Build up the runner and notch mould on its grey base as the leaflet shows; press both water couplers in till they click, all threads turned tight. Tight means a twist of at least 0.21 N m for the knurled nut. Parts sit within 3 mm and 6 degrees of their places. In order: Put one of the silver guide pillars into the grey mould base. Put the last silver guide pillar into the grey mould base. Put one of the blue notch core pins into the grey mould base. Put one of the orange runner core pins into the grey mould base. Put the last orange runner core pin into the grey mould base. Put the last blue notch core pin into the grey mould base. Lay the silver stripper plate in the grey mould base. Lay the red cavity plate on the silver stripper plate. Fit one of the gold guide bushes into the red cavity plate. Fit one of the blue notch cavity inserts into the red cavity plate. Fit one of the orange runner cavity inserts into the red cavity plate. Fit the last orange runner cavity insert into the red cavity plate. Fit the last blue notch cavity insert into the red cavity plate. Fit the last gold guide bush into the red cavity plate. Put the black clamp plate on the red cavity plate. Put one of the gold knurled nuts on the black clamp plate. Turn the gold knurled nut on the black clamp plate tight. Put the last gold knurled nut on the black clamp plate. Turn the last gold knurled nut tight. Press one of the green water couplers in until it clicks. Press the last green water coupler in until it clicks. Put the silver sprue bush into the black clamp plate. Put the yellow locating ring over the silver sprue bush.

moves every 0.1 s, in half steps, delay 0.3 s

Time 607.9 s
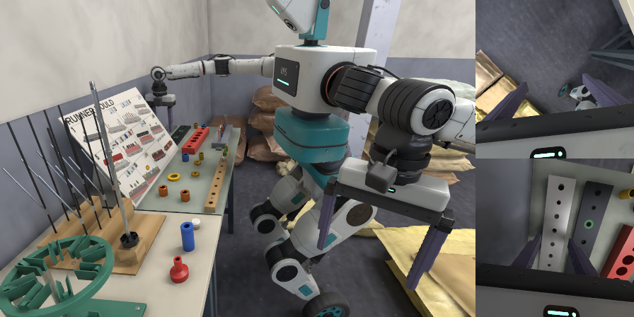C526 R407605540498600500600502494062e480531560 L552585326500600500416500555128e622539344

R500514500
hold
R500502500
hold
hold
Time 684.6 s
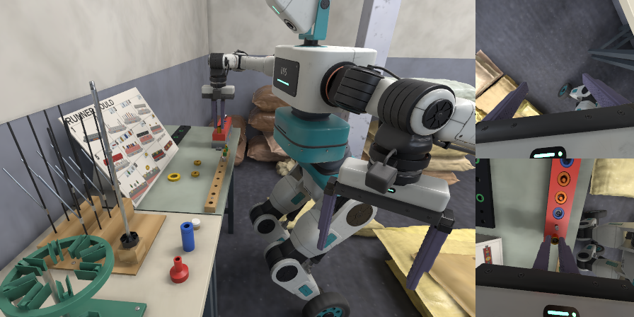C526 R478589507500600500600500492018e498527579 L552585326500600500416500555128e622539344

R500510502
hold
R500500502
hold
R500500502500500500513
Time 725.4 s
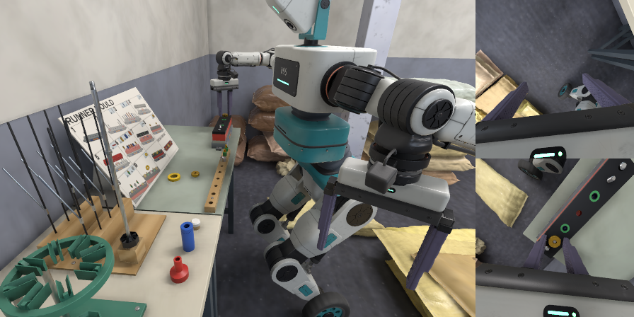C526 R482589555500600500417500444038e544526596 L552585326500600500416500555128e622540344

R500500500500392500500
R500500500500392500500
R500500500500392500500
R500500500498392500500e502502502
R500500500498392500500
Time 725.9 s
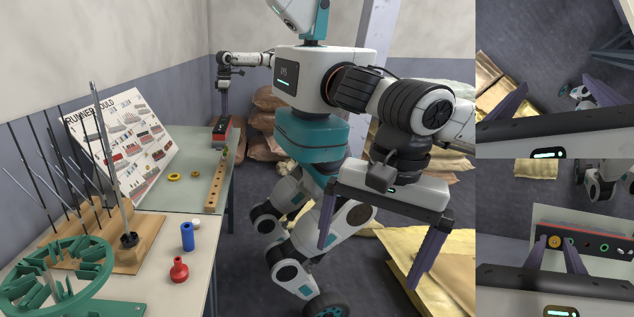C526 R482589555500600500506500400038e544526596 L552585326500600500416500555128e622540344

R500500500500392500500
R500500498500392500500
R500500500500392500500e500504502
R500500500500394500500
R500500500500394500500
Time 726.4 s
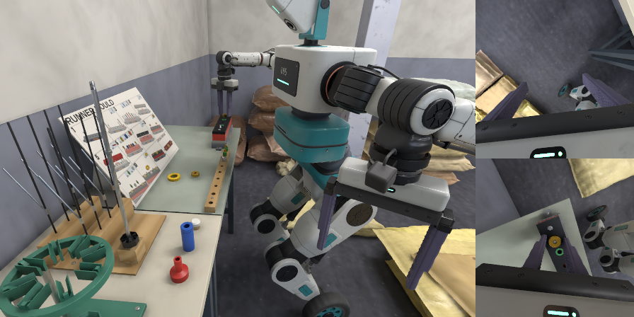C526 R482589555500600500589500454038e545526596 L552585326500600500416500555128e622540344

R500500500500392500500
R500500500500392500500e500504502
R500500500500392500500
R500500500500392500500
R500500500500392498500
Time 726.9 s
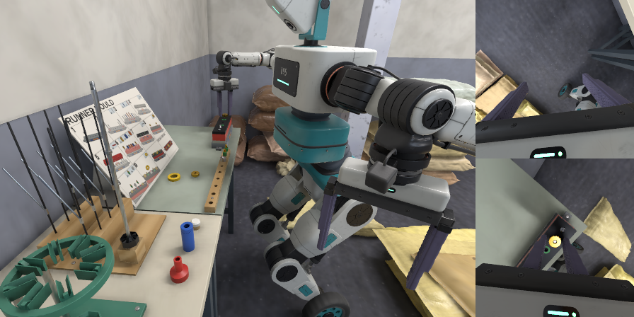C526 R482589555500600500585500553038e545526596 L552585326500600500416500555128e622540344

R500500500500392498500e496506499 Le498500500
R500500500500392500500
R500500500500418502500
R500500500500462500500
hold
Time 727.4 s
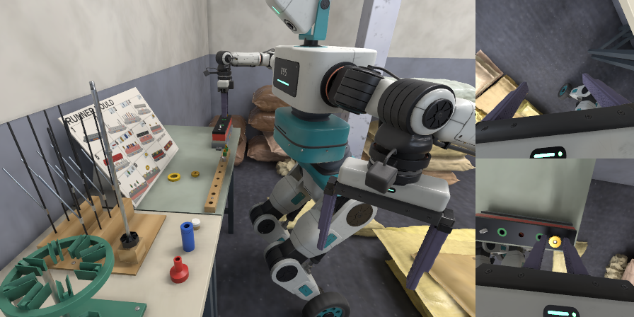C526 R482589555501600500498500600038e544527596 L552585326500600500416500555128e622540344

hold
hold
R500500500500500500500
R500500500500500500462
hold
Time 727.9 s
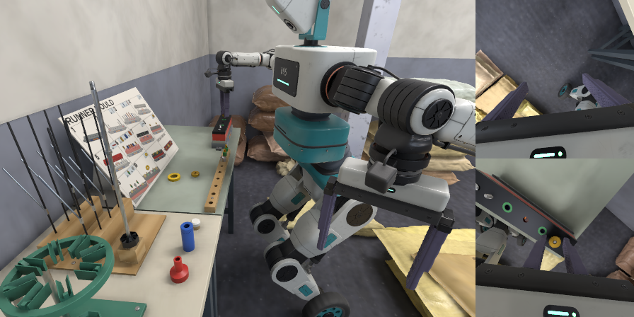C526 R482589555500600500461500592038e544527596 L552585326500600500416500555128e622540344

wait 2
R502500500500508500500
R500500500500546500500
R500500500500586500500
R500500498500604500500
R500500498500606500500e500502502
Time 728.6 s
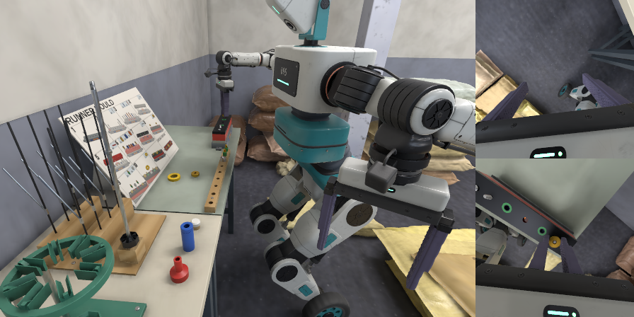C526 R482589555500600500463500593026e544527596 L552585326500600500416500555128e622540344

R500500498500608500500
R500500498500608500500
R500500498500608500500e500502502
R500500498500608500500
R500500498500606500500
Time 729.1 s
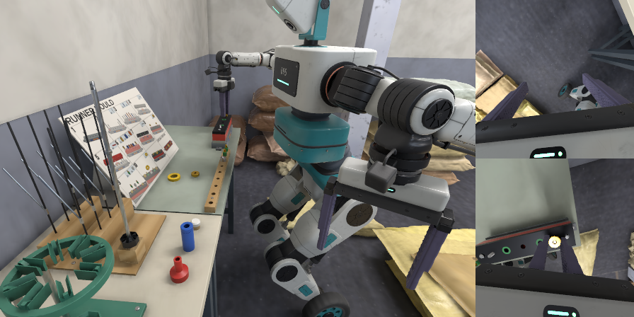C526 R482589555500600500554500584026e544526596 L552585326500600500416500555128e622540344

R500500498500606500500
R500500498500608500500e498502502
R500500498500608500500
R500500498500608500500
R500500498500608500500e498502502
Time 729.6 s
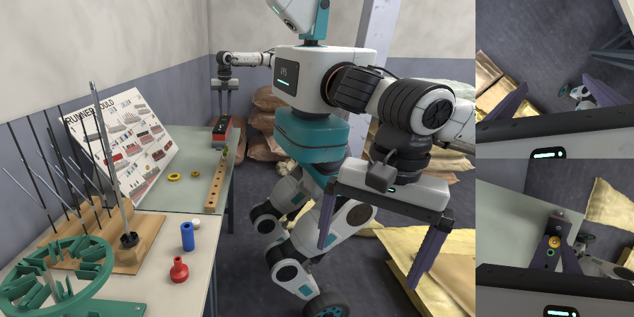C526 R482589555500600500600500498026e545526596 L552585326500600500416500555128e622540344

R498500498500608500500
R498500498500608500500
R498500498500608502500
R498500500500606502500e502504502
R498500500500606500500
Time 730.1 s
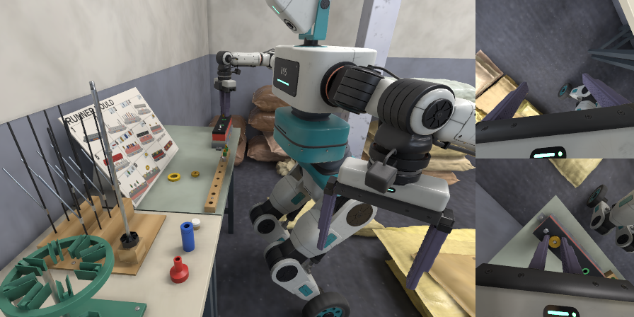C526 R482589555500600500548500413026e544526596 L552585326500600500416500555128e622540344

R498500500500608500500
R498498500500608500500
R500498500502608500500e500502502
R500498500502608500500
R500498500500608500500
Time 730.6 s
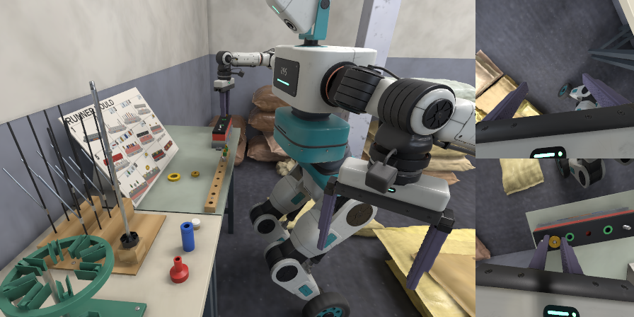C526 R482589555500600500450500413026e544526596 L552585326500600500416500555128e622540344

R500498500500608500500
R500498500500608500500e496504501
R500498500500608500500
R500498500500600500500
R500498500500562500500
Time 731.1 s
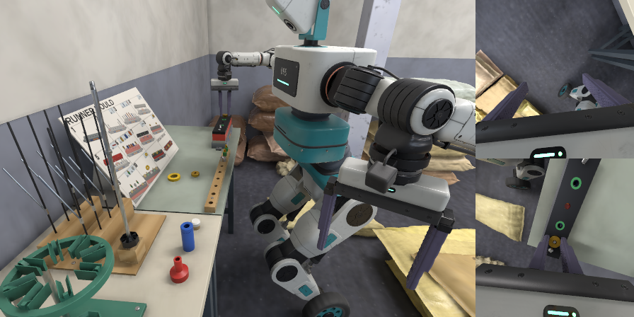C526 R482589555500600500400500499026e545525596 L552585326500600500416500555128e622540344

R500498500500522500500
hold
hold
R500498500500500500512
hold
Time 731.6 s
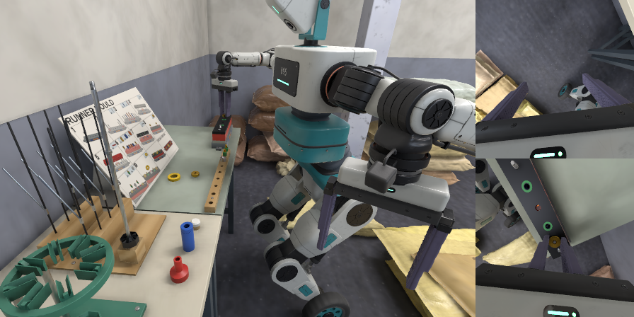C526 R482589555500600500422500563026e545526596 L552585326500600500416500555128e622540344

hold
hold
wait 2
R502500500500492500500
R502500500500454500500
R500500500500414500500
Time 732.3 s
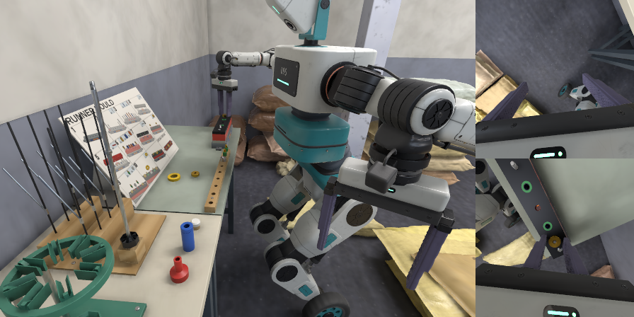C526 R482589555500600500423500563038e545526596 L552585326500600500416500555128e622540344

R500500500500396500500e494506501
R500500500500392500500
R500500500500392500500
R500500500500392500500
R500500500500392500500
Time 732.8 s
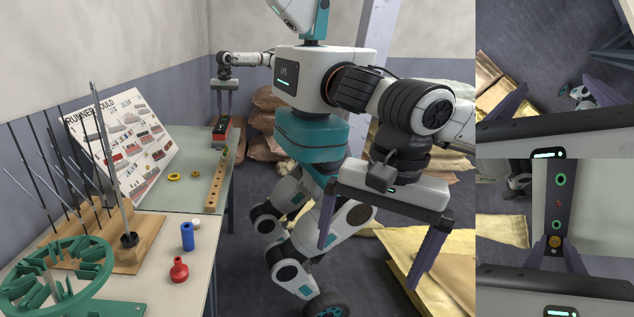C526 R482589555500600500400500503038e544526596 L552585326500600500416500555128e622540344

R500500500500392500500e498504502
R500500500500392500500
R500500500500392502500
R500500500500392500500
R500500500500392500500e498504502
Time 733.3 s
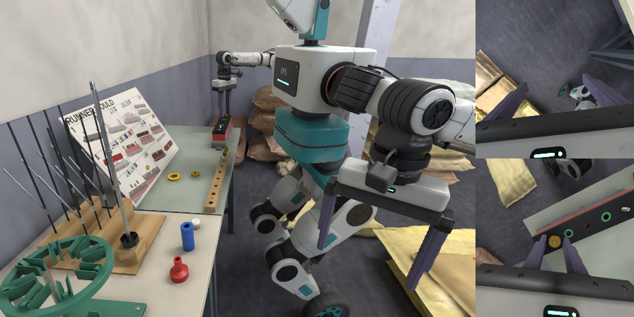C526 R482589555500600500447500415038e544526596 L552585326500600500416500555128e622540344

R500500500500392500500
R500500500500392500500
R500500500500394500500
R500500500500394500500e500504502
R500500500500392500500
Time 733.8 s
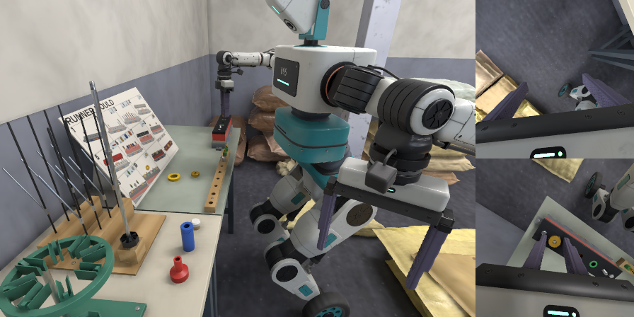C526 R482589555500600500546500411038e545526596 L552585326500600500416500555128e622540344

R500500500500392500500
R500500500500392498500
R500500500500392498500
R500500500500392500500e498504502
R500500500500392500500
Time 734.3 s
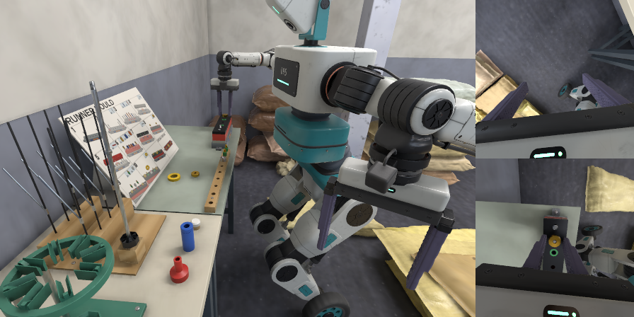C526 R482589555499600500600501494038e545526596 L552585326500600500416500555128e622540344

R500500500500392500500
R500500500500392500500
R500500500500394500500e498504502
R500500500500394498500
R500500500500392498500
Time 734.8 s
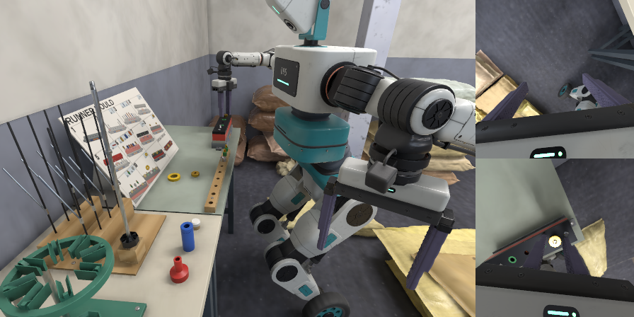C526 R482589555500600500556500583038e545526596 L552585326500600500416500555128e622540344

R500500500500400500500
R500500500500438500500
R500500500500478500500
R500500500
hold
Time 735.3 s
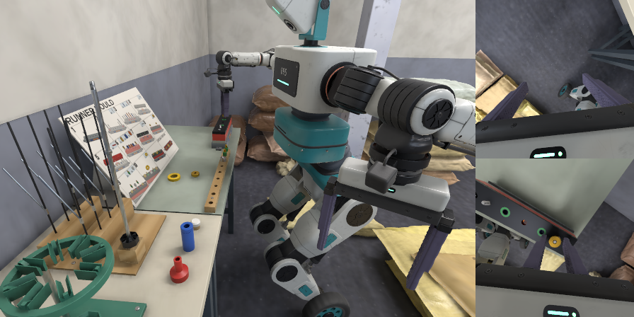C526 R482589555500600500464500593038e544526596 L552585326500600500416500555128e622540344

hold
hold
R500502500
hold
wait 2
R500500500500500500462
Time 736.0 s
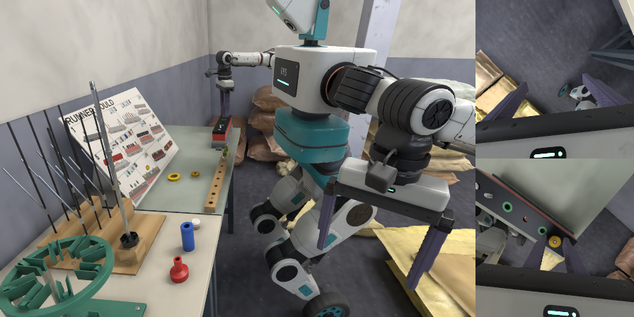C526 R482589555500600500460500592038e544526596 L552585326500600500416500555128e622540344

hold
hold
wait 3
R500500500500524500500e500506502
R500500500500566500500 Le502492500
R500500500500594500500
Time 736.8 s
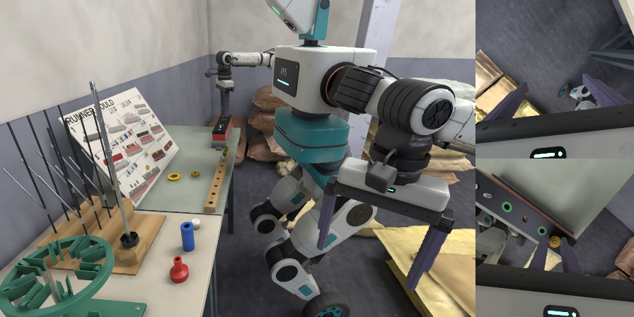C526 R482589555500600500461500592026e544526596 L552585326500600500416500555128e622540344

R500500500500602500500
R500500498500604500500e500502502
R500500498500604500500
R500500498500602500500
R500500498500602500500e500502502
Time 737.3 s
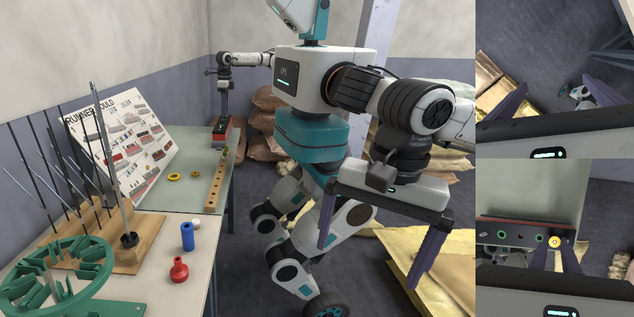C526 R482589555500600500522500598026e544526596 L552585326500600500416500555128e622539344

R500500498500604500500
R500500498500604500500
R500500498500604500500
R500500498500602500500e500502502
R500500498500602500500
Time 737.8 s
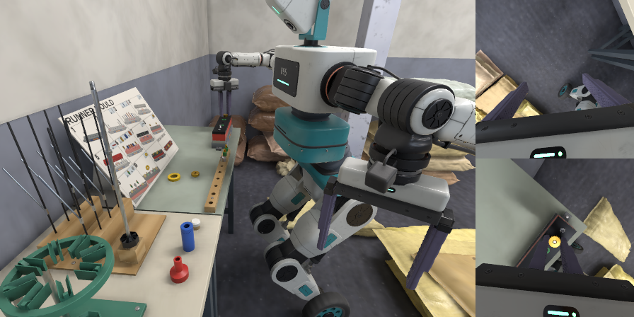C526 R482589555500600500594500535026e545526596 L552585326500600500416500555128e622539344

R500500498500604500500
R500500498500604500500
R500500498500602500500e500502502
R500500500500602500500
R500500500500604500500
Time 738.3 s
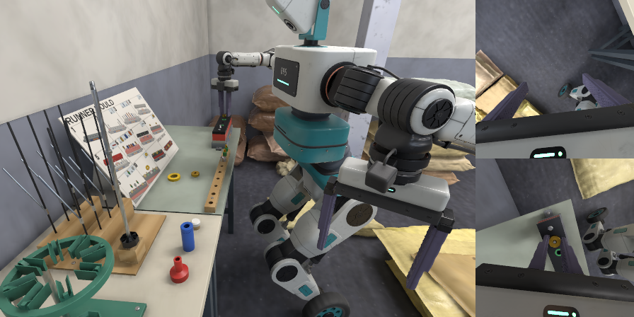C526 R482589555500600500580500440026e545526596 L552585326500600500416500555128e622539344

R500500500500604500500e496504501
R500500500500604500500
R500500500500604500500
R500498500500602500500
R500498500500602500500
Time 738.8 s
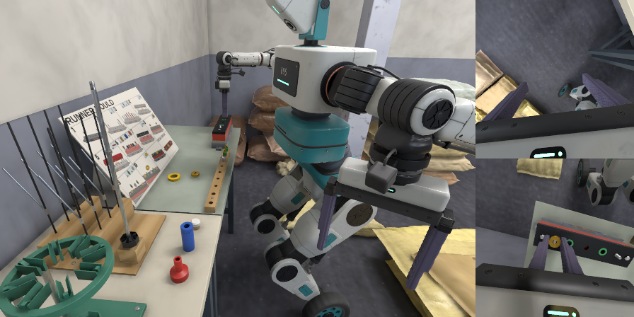C526 R482589555500600500494500400026e545526596 L552585326500600500416500555128e622539344

R500498500502604500500e498502502
R500500500502606500500
R500500500500608500500
R500500500500608500500
R500500500500606500500e496504501
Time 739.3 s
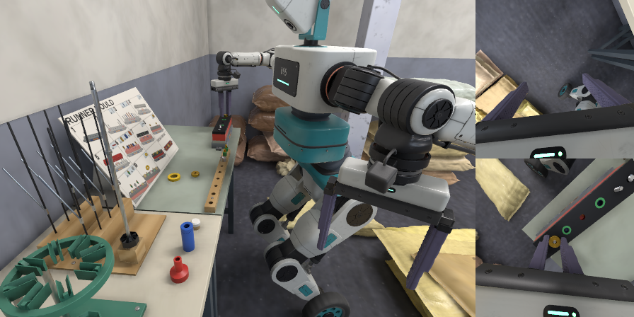C526 R482589555500600500414500449027e545526596 L552585326500600500416500555128e622539344

R500500500500582500500
R500500500500542500500
hold
hold
R500500500500502500513
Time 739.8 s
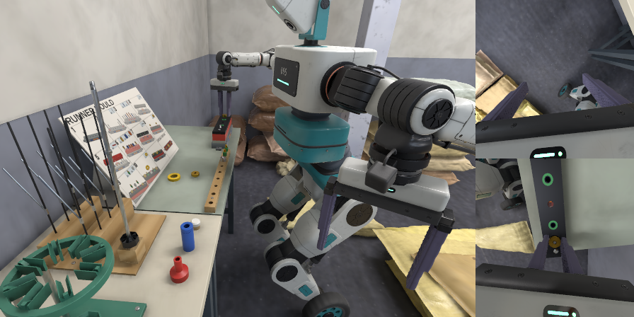C526 R482589555500600500407500538027e544526596 L552585326500600500416500555128e622539344

hold
hold
hold
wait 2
R500500500500492500500
R500500500500456500500
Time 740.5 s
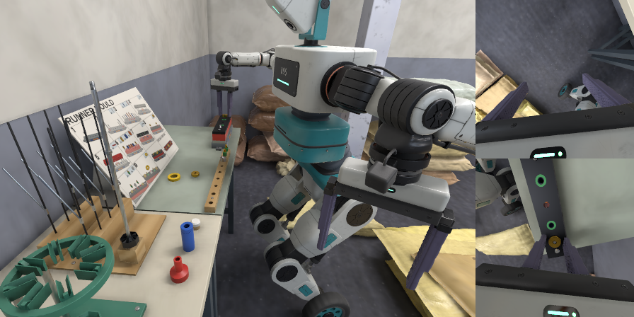C526 R482589555500600500410500543040e544526596 L552585326500600500416500555128e622539344

R500500500500418500500
R500500500500402500500
R500500500500400500500e498506502
R500500500500400500500
R500500500500400500500
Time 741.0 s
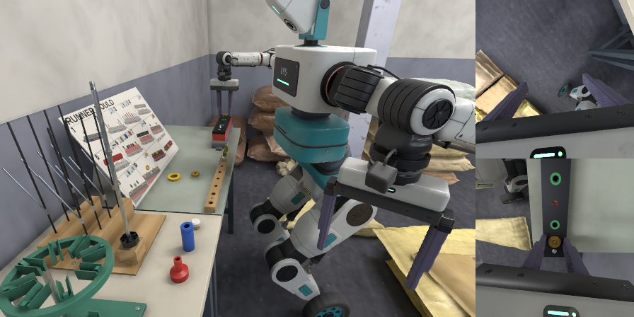C526 R482589555500600500401500511040e544526596 L552585326500600500416500555128e622539344

R502500500500398500500
R500498500500398500500
R500500500500400500500e498504502
R500500500500400500500
R500500500500398500500
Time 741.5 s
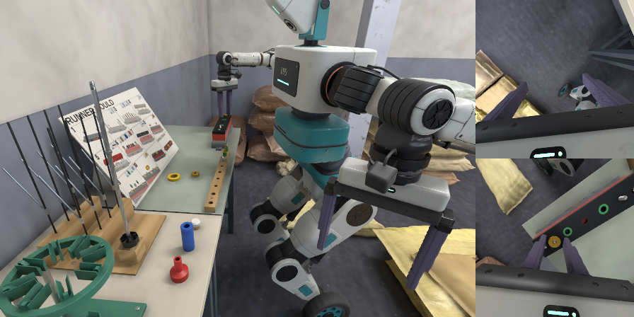C526 R482589555500600500434500425040e545526596 L552585326500600500416500555128e622539344

R500500500500398500500
R500500500500398500500
R500500500500400500500e496506501
R500500500500400500500
R500500500500398500500
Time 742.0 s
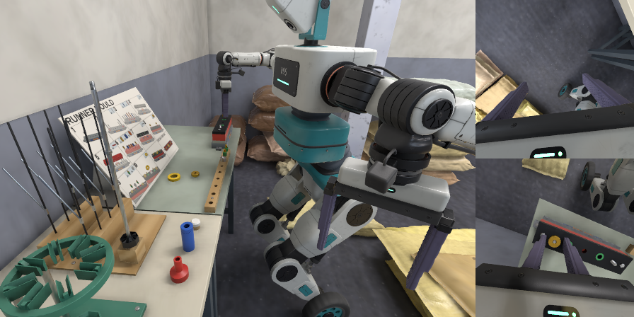C526 R482589555500600500526500403040e545526596 L552585326500600500416500555128e622539344

R500500500500398498500
R500500500500406498500
R500500500500442500500
hold
hold
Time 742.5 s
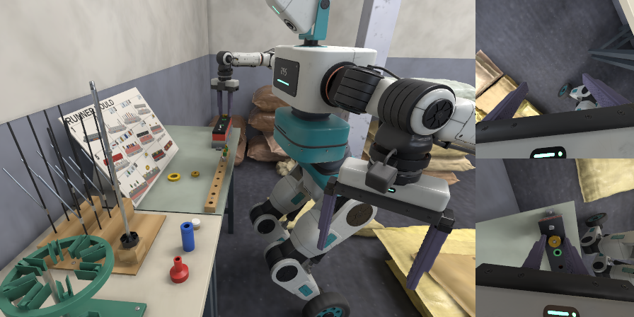C526 R482589555500600500594500467040e545526596 L552585326500600500416500555128e622539344

hold
R500488500
R500474498
R498462489
R495458474
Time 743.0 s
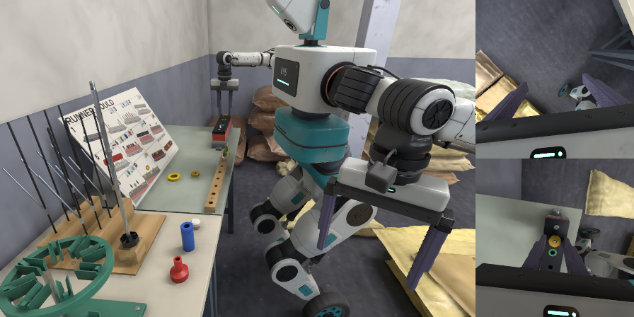C526 R482589555500600500600500492040e545526596 L552585326500600500416500555128e622539344

R491464449
R486476425
R481488408
R481498400
R482504398e395494465 Le500502500
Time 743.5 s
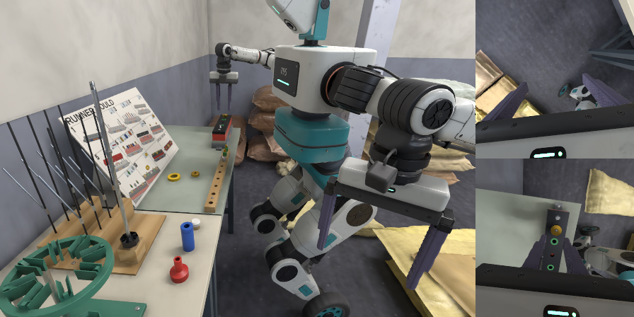C526 R481580549500600500600500491040e538526596 L552585326500600500416500555128e622539344

R482506398
R482506398
R484508398
R482508398
R482510398e417494420
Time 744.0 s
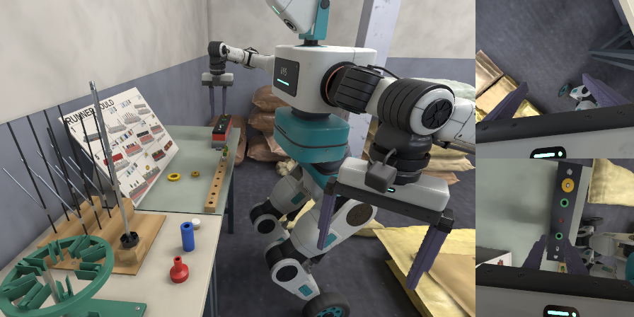C526 R476579522500600501600500491040e509525587 L552585326500600500416500555128e622539344

R482512398e427494421
R482510398
R482512398
R481514400
R481514400
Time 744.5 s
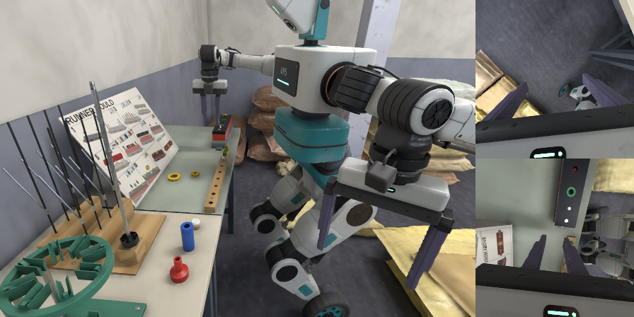C526 R471582493500600501600500491040e484524566 L552585326500600500416500555128e622540344

R481514400
R481518400498498502500
R481524402
R481536412
R484550425
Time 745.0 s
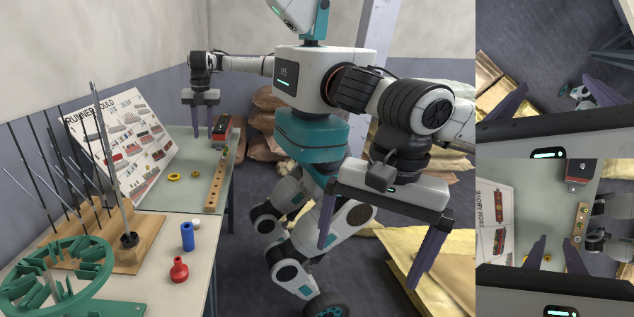C526 R466585465500600501600500491040e471525539 L552585326500600500416500555128e622540344

R489560448
R492562472
R496550489
R498532498
R498514500
